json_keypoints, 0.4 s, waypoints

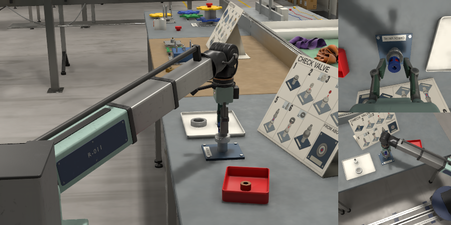R 629 -512 91, 0 0 -100, 100 1 0, 45. Base. Camera -1020 -263 673, 95 -5 -31, -6 -100 -2
{"arm": {"points": [628.7, -512.2, 210.8, 596.7, -512.0, 90.7, 661.6, -511.6, 91.0]}, "base": [0.0, 0.0, 0.000]}

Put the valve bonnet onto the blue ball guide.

{"arm": {"points": [631.0, -512.3, 234.9, 599.8, -512.7, 114.6, 664.7, -512.4, 115.3]}, "base": [-0.1, 0.1, 0.000]}
